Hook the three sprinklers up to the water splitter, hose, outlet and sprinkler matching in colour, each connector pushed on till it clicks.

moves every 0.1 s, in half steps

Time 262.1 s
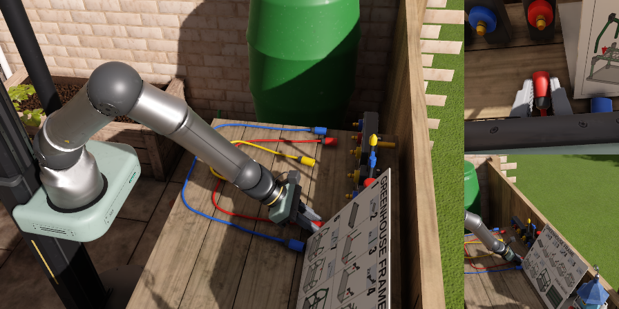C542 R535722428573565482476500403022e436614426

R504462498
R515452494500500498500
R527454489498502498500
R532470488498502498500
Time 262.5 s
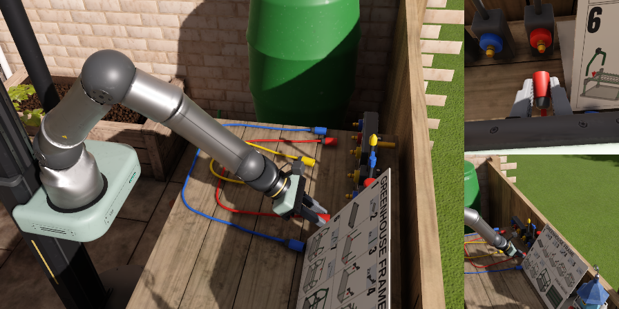C542 R538713426574565481475500403022e434609430

R527488489
R515498490500500498500
hold
R500500500
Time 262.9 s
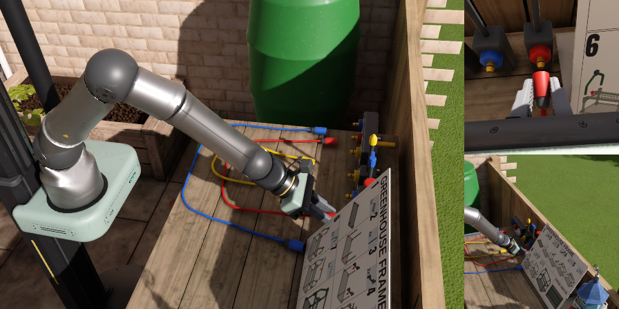C542 R542711425575564481475500403022e435610431

hold
hold
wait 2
R500500498
hold
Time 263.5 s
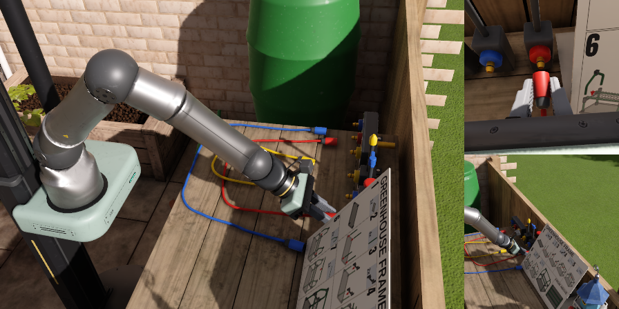C542 R542711425575564481475500403022e435610430

hold
hold
R508500499
R517500496
R521500494
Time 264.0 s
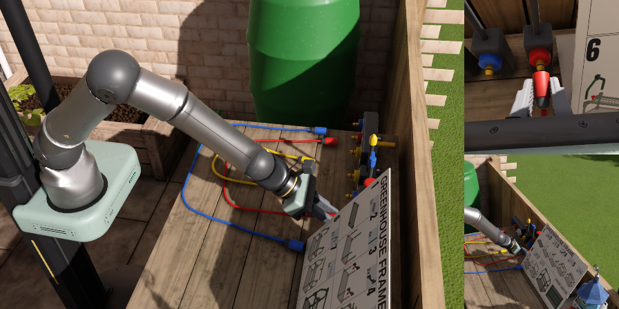C542 R544711424575564481475500403022e436610431

R523500495
R523500495
R523500495
R525500493
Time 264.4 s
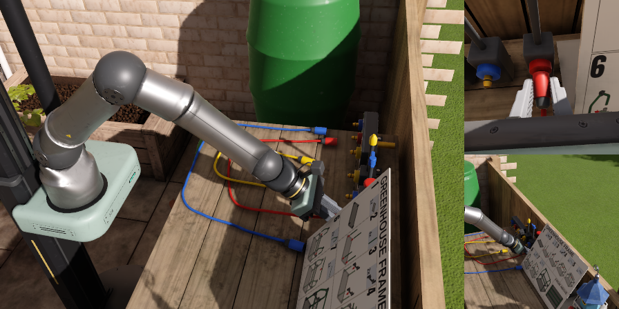C542 R548711423574564481475500403022e439612432

R529500493
R527500493
R525500493
R512500497
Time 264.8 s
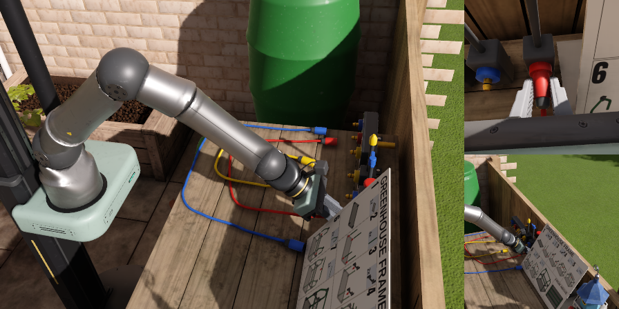C542 R549711423573566481475500403022e440612435

R498500500
R496500502
hold
R496500502
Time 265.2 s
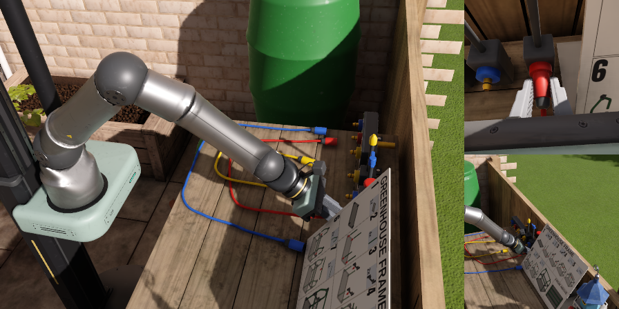C542 R549711423575564481475500403022e439612432

hold
R496500502500500500511
R498500500
hold
hold
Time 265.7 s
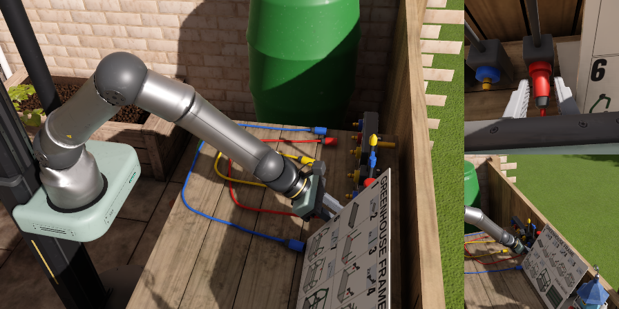C542 R548711423575563481475500403033e438612432

hold
R502500500
hold
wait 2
R479482506
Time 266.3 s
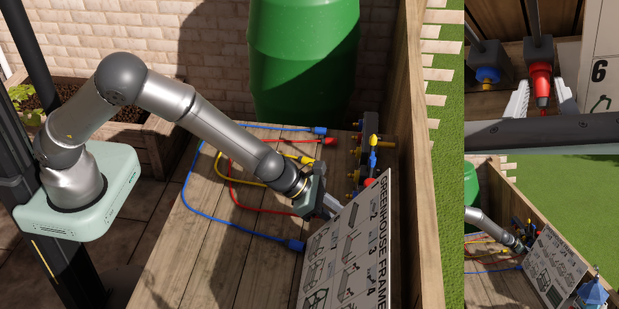C542 R549711423575563481475500403033e439612432

R455462509
R429456502500506502500
R413470490502514502500
R404488475502520502500
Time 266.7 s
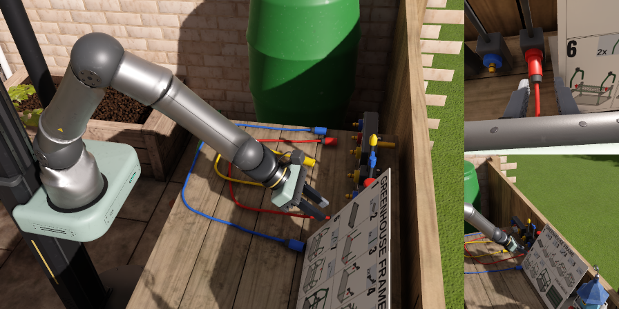C542 R534703423573564477470500405033e427602435

R403504465502524504525
R421510469502522504500
R444508477500516502500
R471506487500510502500
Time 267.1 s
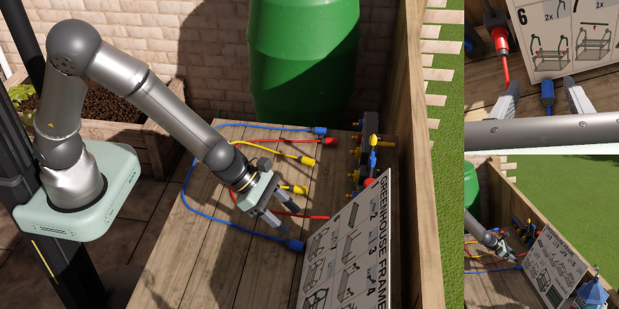C542 R517704417568565467456500410058e419596436

hold
hold
hold
hold
hold
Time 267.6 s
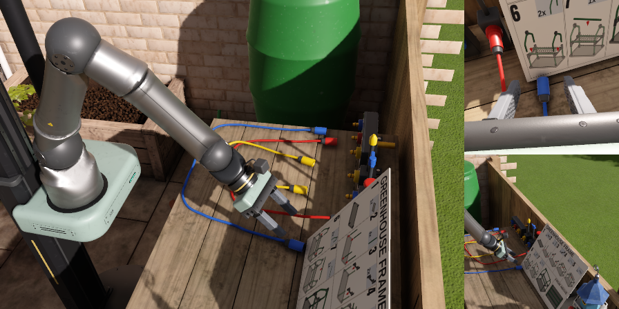C542 R516705416567566466455500411058e419596437

R509524495500500500482
R517548492
R521566488
R521568488500498500500
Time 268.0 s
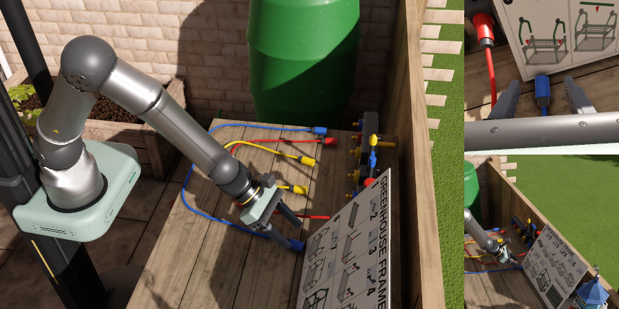C542 R519714415567566466454500411058e426602431

R515554492
R506532497
R500512500
R500506500
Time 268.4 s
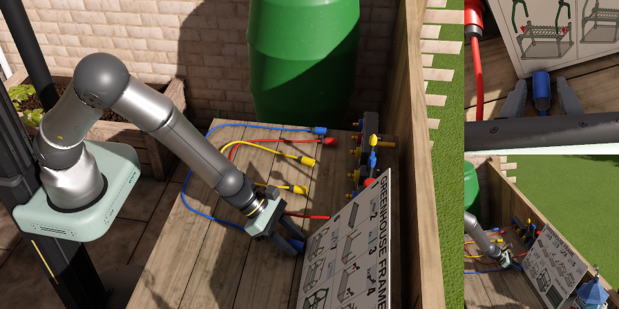C542 R521722414567566466455500411040e431609426

hold
R500500500500500500460
hold
hold
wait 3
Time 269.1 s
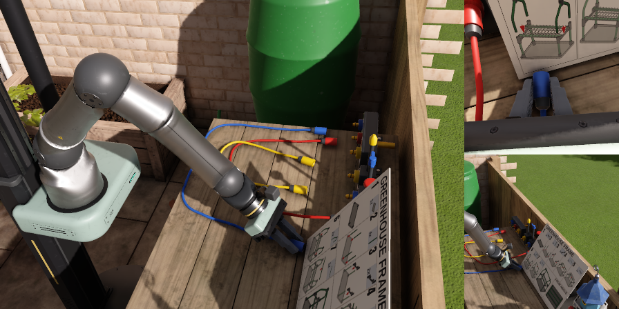C542 R521722414567566466455500411022e431609426

R500472500500498500500
R502444502500494500500
R507424511500490500500
R519420524500488500500
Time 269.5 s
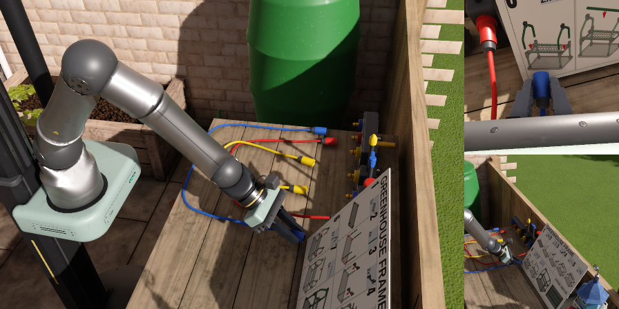C542 R522712415569566469459500409022e425602431

R538442551500488500500
R558476575500486500500
R567496582500486500500
R565500582500488500500
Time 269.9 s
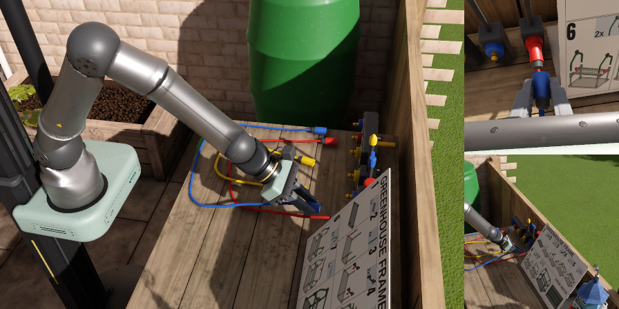C542 R533704429571566477469500405022e428600440

R563510580500488500500
R559520567500490500500
R542532537500494500500
R523536513
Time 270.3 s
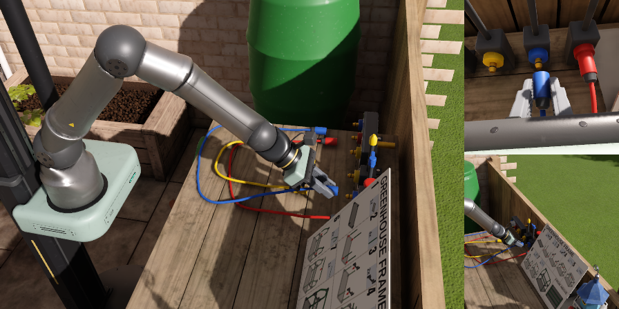C542 R544707443572566481475500403022e438606446

R510524499
hold
hold
hold
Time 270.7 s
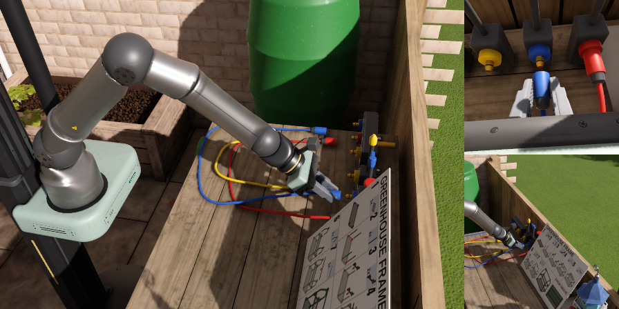C542 R546711443573566482476500403022e440609444

R508500499
R517500496
R521500494
R523498495500498500500
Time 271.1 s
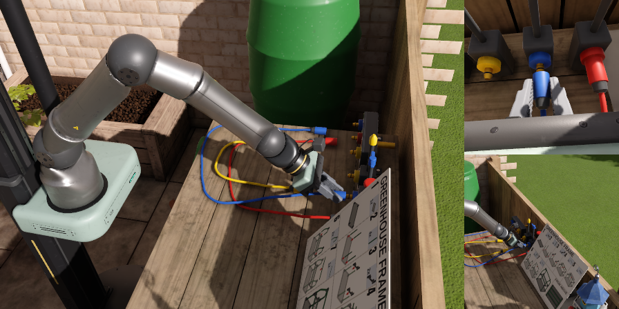C542 R550711442573566482476500403022e442610445

R525498495
R525500495
R525498495
R529498493
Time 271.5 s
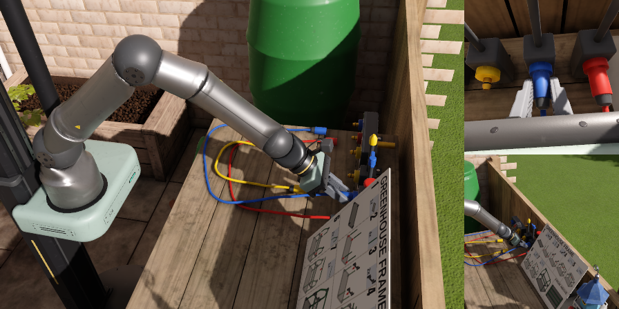C542 R553712441572567483476500403022e444612448

R525498495
hold
R510498497
R498498502
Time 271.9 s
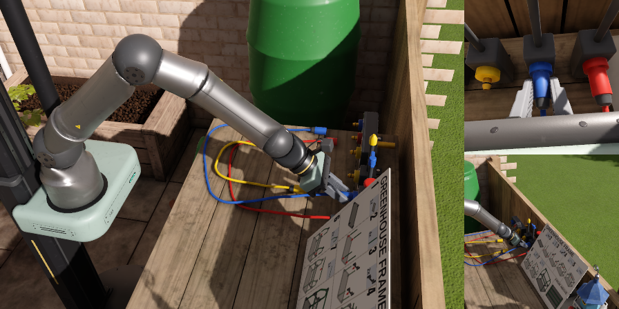C542 R553712441572567482476500403022e444612448

R494498501
hold
hold
R496498502500500500518
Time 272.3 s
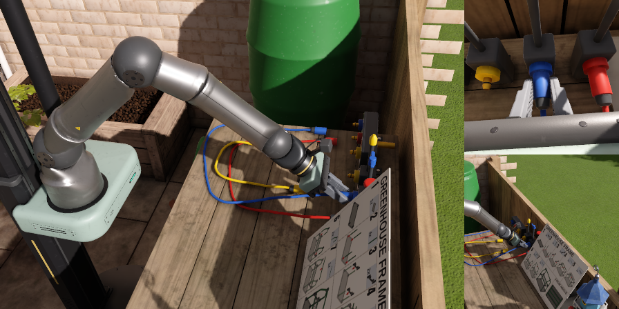C542 R553712441573566482476500403022e444612446

R498498502
hold
hold
hold
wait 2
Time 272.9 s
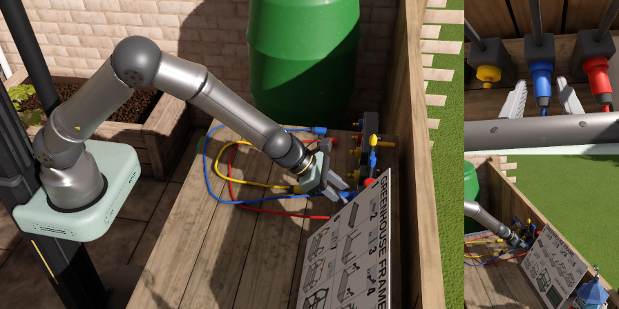C542 R553711441573566482477500403040e444612446

R488482501500502500500
R473462507500502500518
R453458521500502500500
R438468533500504500500
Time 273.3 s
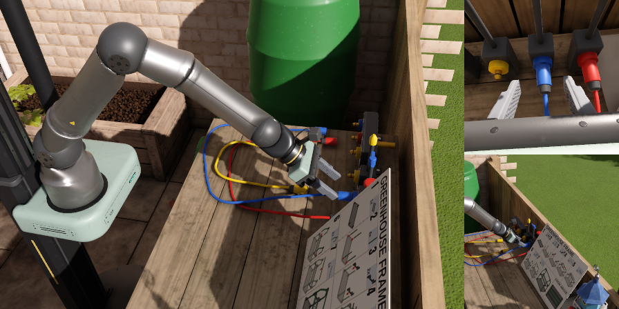C542 R545704445573566481475500403058e438605449

R428484546500504500500
R425502554500504500500
R428510552
R430510548500502500500
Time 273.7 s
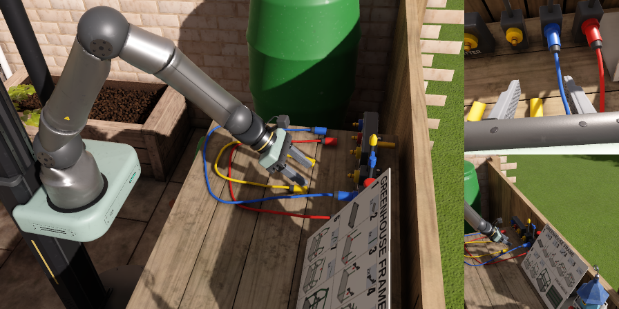C542 R529704456572566479472500404058e429598452

R445506538
R465504528500502502500
R482504514
hold
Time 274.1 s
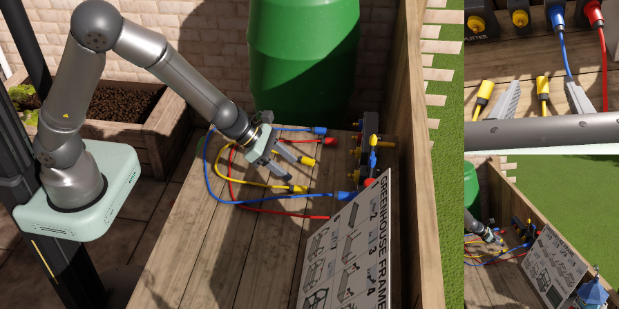C542 R522705461572566478471500404058e426596455

hold
hold
R510524497500500500482
R521548494
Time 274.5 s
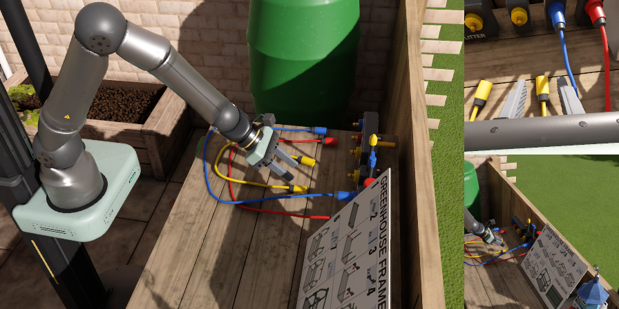C542 R523708460572566478471500404040e428597454

R525566493
R523568495
R517552496
R508532499
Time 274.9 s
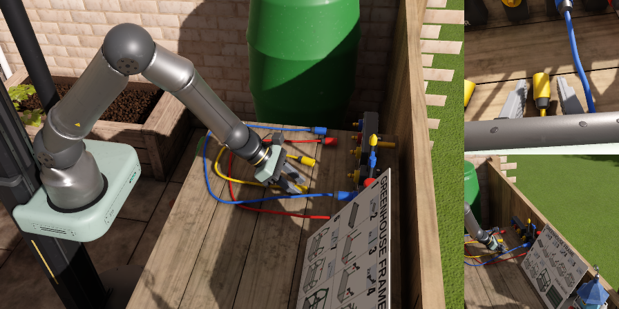C542 R528721459572566478471500404040e439607450

R502512500
R500504500
hold
R500500500500500500460
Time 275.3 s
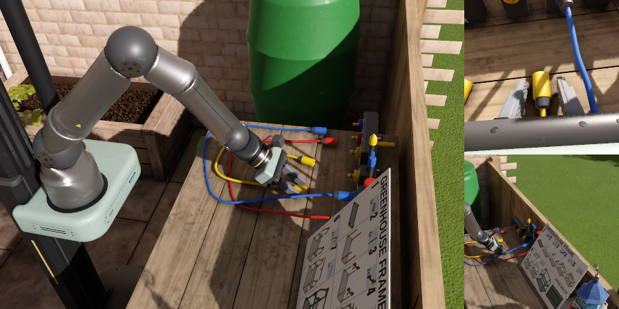C542 R528722459572566478471500404040e441608450

hold
R500502500
hold
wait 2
R500478500
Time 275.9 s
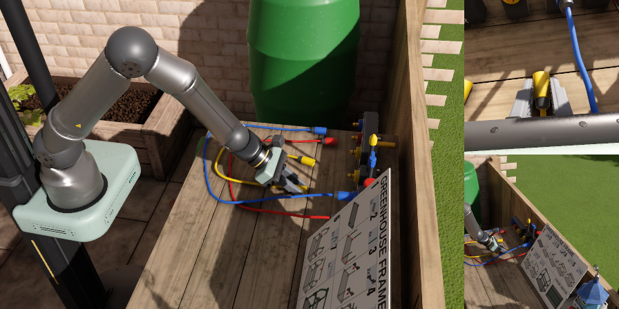C542 R528722459572566478471500404022e441608450

R508456501500498498500
R534448504500496498500
R562458505500496498500
R580474505498496498500
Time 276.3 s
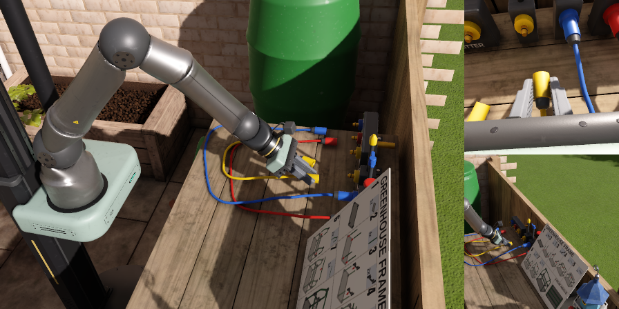C542 R538712460573565480474500404022e438605452

R584490508498496498500
R568498506
R544500503500498498500
R522498501
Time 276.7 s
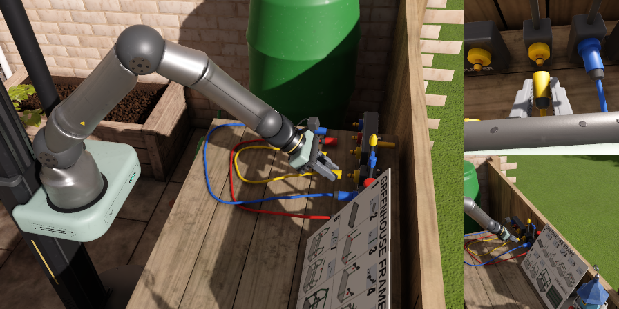C542 R551711461574564481476500403022e444610455

R506500499
hold
R500500500
R502500498
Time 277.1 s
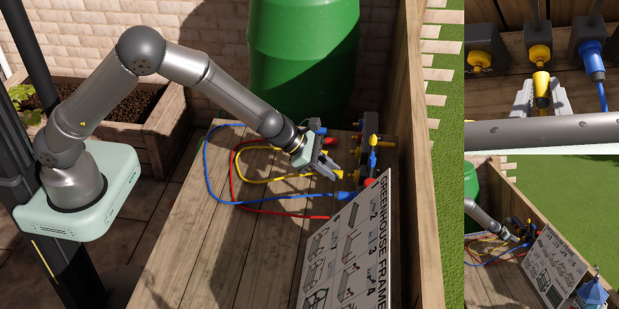C542 R551711461574564481476500403022e444611455

R510500497
R519502496
R521502494
R523498495
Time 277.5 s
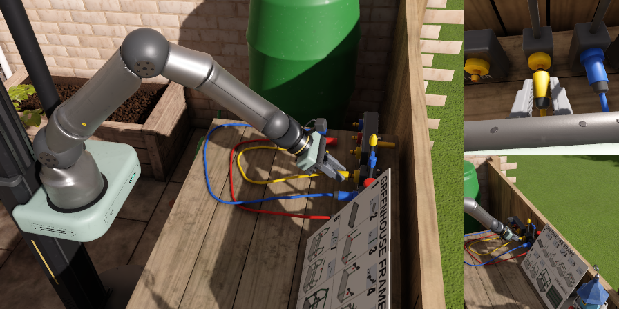C542 R555711460574564481476500403022e446612456

R523500495
R523500493
R525500493
R531502492
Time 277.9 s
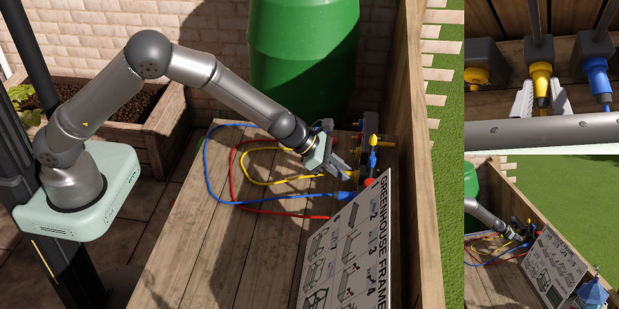C542 R558711459574565482476500403022e448614457

R527502493
R525502493
R512502497
R498502500
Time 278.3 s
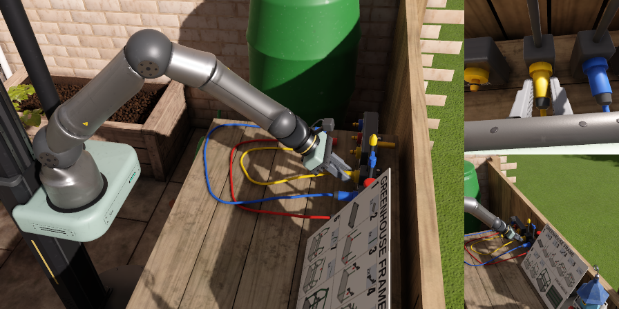C542 R558711459573565482476500403022e448614457

R496502502
hold
hold
R498502500500500500518
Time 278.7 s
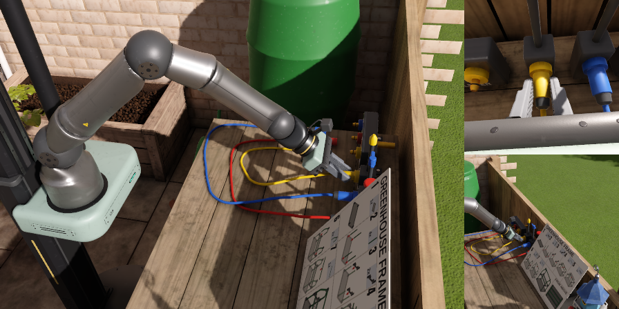C542 R558711459575564481476500403022e448614456

R500502500
hold
hold
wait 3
R486476502
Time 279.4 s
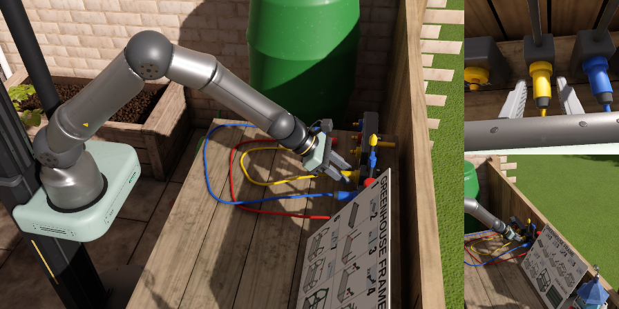C542 R558712460575564481476500403040e448614456

R470454513500500500518
R463456542500502500500
R463474572
R469490593500502502500
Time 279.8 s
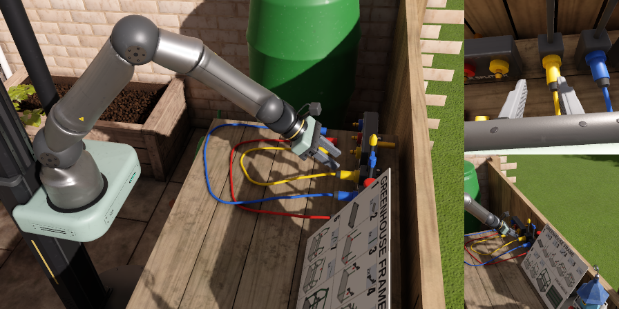C542 R552704466574564481475500403040e441607461

R472502599
R476510602500502500500
R477508596500502500500
R481506576
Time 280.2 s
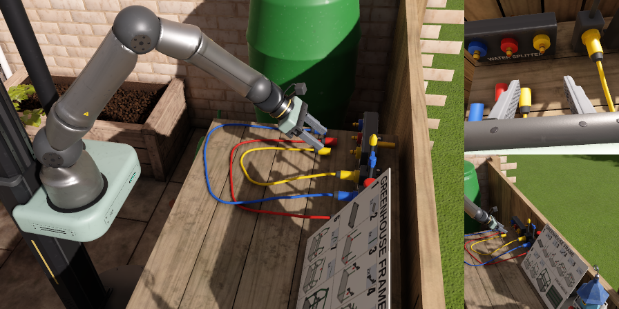C542 R545704491574564480474500404058e441607471

R488504553
R495502528
hold
hold
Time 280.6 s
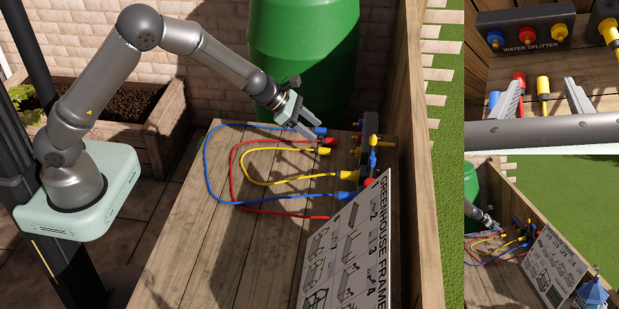C542 R543705498574564480473500404058e441608475

hold
R510524497500500500482
R521548494
R527566493
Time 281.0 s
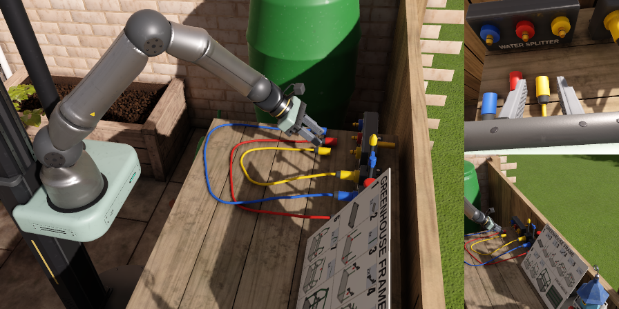C542 R546712497574564480473500404040e445611475

R525568493
R517554496
R508532499
R502514500
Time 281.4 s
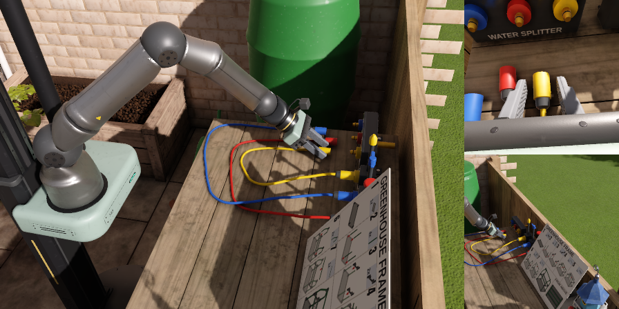C542 R549722496574564480473500404040e451619476

hold
hold
R498498500500500500460
R500500500
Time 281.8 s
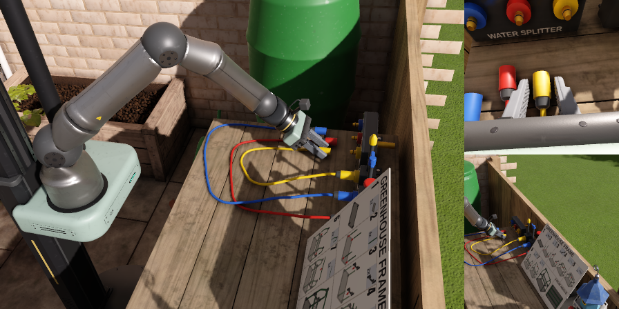C542 R549722496574564480473500404022e452619476

hold
hold
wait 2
R500476498e491486489
R505452493
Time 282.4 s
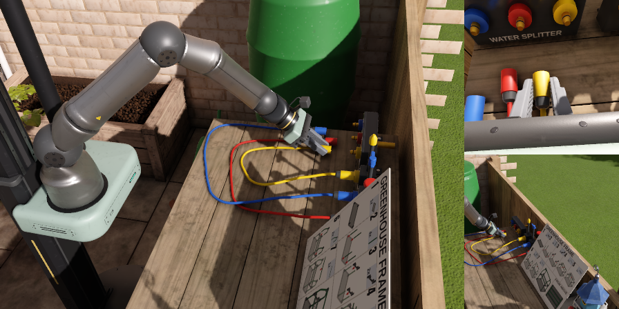C542 R549719496574564480473500404022e451618476

R518448468500498500500
R531460443
R533476441500498500500
R523492458
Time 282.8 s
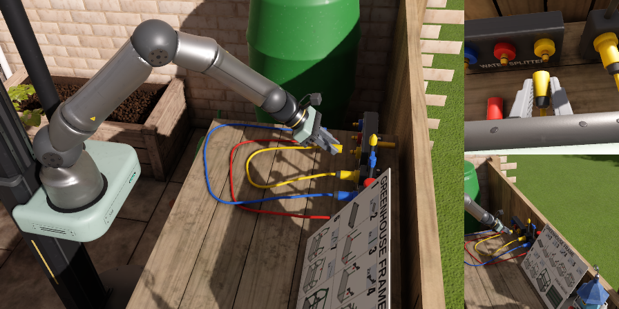C542 R555711485574564481475500403022e449615470

R512500479500498500500
hold
hold
hold
